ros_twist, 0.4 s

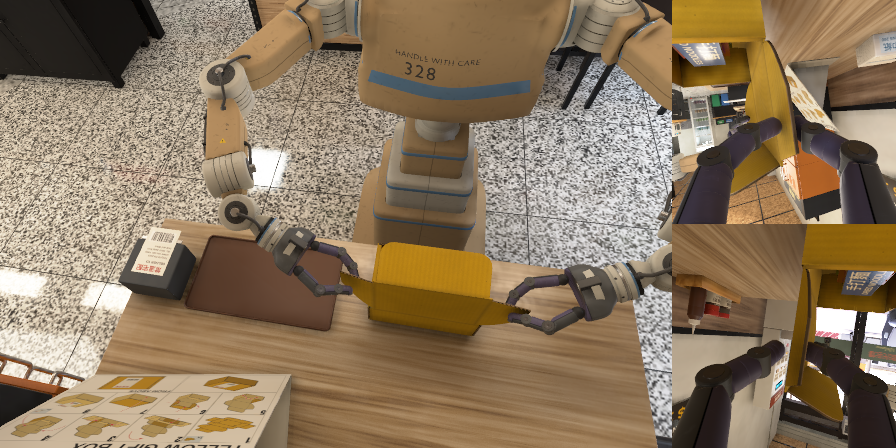R 601 -143 171, 30 87 -39, -95 28 -11, 12, tips 0 -7 146, 0 21 146. L 601 148 174, 30 -87 -39, 95 28 11, 4, tips 0 11 147, 0 -9 147. Base. Camera 874 -51 882, -48 -17 -86, -19 98 -8

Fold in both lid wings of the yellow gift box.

right_twist: {linear: {x: -0.012, y: 0.003, z: -0.004}, angular: {x: 0.00, y: 0.00, z: -0.11}}
right_gripper: {position: 0.000}
right_thumb: {thumb_x: 0.000, thumb_y: 0.045, thumb_z: -0.027}
right_index: {index_x: 0.000, index_y: -0.078, index_z: -0.035}
left_twist: {linear: {x: -0.013, y: -0.003, z: -0.003}, angular: {x: -0.01, y: -0.01, z: 0.13}}
left_gripper: {position: 0.000}
left_thumb: {thumb_x: 0.000, thumb_y: -0.034, thumb_z: -0.016}
left_index: {index_x: 0.000, index_y: 0.042, index_z: -0.023}
cmd_vel: {linear: {x: 0.000, y: 0.000}, angular: {z: 0.000}}
